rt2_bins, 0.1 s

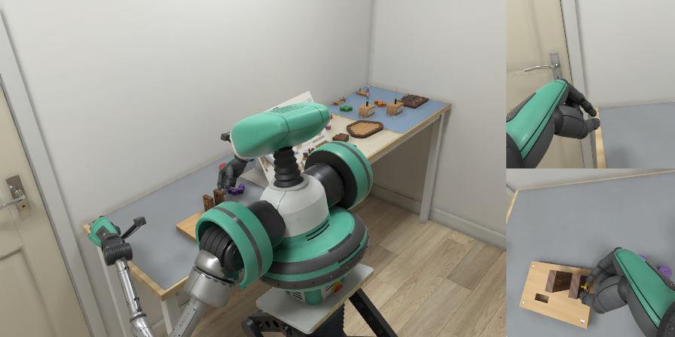R 543 -153 880, -35 70 -62, 86 -2 -52, 8, tips 15 30 124, 15 61 126, 7 44 68, -10 41 61, -21 40 55. L 571 267 938, 59 -50 -64, -80 -25 -54, 0, tips 16 -38 125, 16 -56 126, 6 -43 74, -10 -40 66, -21 -39 60. Base. Camera -582 706 1773, 64 -58 -50, -70 -71 -6

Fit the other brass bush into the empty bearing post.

0 128 128 128 128 128 128 244 127 127 128 128 129 128 128 128 128 128 128 128 128 128 128 128 128 128 128 128 128 255 128 128 128 128 128 128 128 128 128 128 128 128 128 128 128 128 128 128
